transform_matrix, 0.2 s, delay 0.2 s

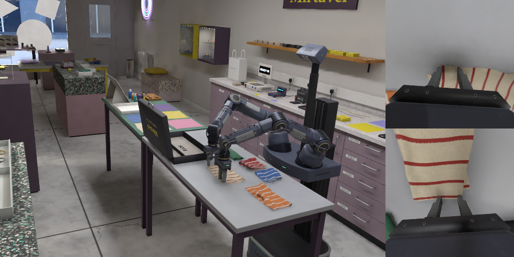R 577 -153 863, 0 0 -100, 100 -5 0, 38. L 631 64 864, 1 0 -100, -8 -100 0, 38. Base. Camera 1661 1728 1774, -43 -85 -30, -90 44 4
right matrix: 0.049 0.999 0.001 0.577 0.999 -0.049 -0.001 -0.153 -0.001 0.001 -1.000 0.863; gripper: 0.038
left matrix: 0.996 -0.085 0.008 0.631 -0.085 -0.996 -0.001 0.064 0.008 0.000 -1.000 0.864; gripper: 0.038
base: 0.000 0.000 0.000

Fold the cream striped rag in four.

right matrix: 0.049 0.999 0.000 0.577 0.999 -0.049 -0.002 -0.153 -0.002 0.001 -1.000 0.859
left matrix: 0.996 -0.087 0.005 0.629 -0.087 -0.996 0.000 0.050 0.005 0.000 -1.000 0.860
